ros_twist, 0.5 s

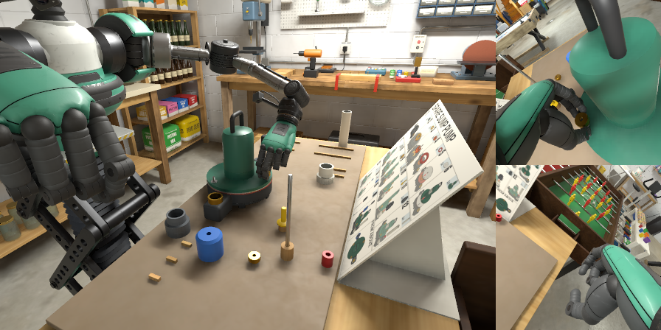R 535 -358 1125, 0 1 -100, 100 7 0, 14, tips 18 26 107, 17 68 108, 7 43 74, -10 41 66, -22 39 60. L 515 139 912, -15 -8 -99, -2 100 -8, 22, tips 16 -25 125, 24 -63 126, 6 -63 126, -10 -40 64, -22 -39 58. Base. Camera 753 -484 1254, -38 82 -43, 91 41 -3

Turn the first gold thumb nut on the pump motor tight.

right_twist: {linear: {x: 0.000, y: 0.000, z: 0.000}, angular: {x: 0.00, y: 0.00, z: 0.00}}
right_gripper: {position: 0.014}
right_thumb: {thumb_x: 0.000, thumb_y: 0.000, thumb_z: 0.000}
right_index: {index_x: 0.000, index_y: 0.000, index_z: 0.000}
right_middle: {middle_x: 0.000, middle_y: 0.000, middle_z: 0.000}
right_ring: {ring_x: 0.000, ring_y: 0.000, ring_z: 0.000}
right_little: {little_x: 0.000, little_y: 0.000, little_z: 0.000}
left_twist: {linear: {x: -0.001, y: 0.000, z: 0.000}, angular: {x: 0.00, y: 0.00, z: 0.08}}
left_gripper: {position: 0.000}
left_thumb: {thumb_x: 0.007, thumb_y: -0.059, thumb_z: -0.024}
left_index: {index_x: -0.004, index_y: 0.026, index_z: -0.011}
left_middle: {middle_x: -0.003, middle_y: 0.015, middle_z: -0.012}
left_ring: {ring_x: 0.000, ring_y: 0.000, ring_z: -0.007}
left_little: {little_x: -0.001, little_y: 0.000, little_z: -0.006}
cmd_vel: {linear: {x: 0.000, y: 0.000}, angular: {z: -0.002}}
